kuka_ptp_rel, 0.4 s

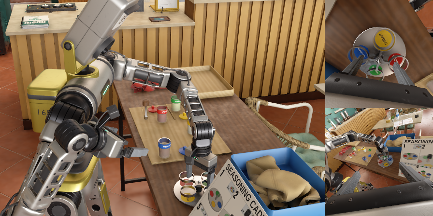R joints -20 49 75 142 -51 92 -9, 235 -266 370, 47 74 -48, 80 -59 -11, 110. L joints 76 13 -97 84 77 -79 125, 437 7 55, 0 0 -100, -78 62 0, 84. Torso joints 483. Base. Camera 416 -1182 949, -9 89 -46, 99 11 2

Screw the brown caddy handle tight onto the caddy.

L: PTP_REL {A1 4.61, A2 10.75, A3 3.71, A4 8.15, A5 3.99, A6 -4.33, A7 -7.00}
L: GRIP(72.2)
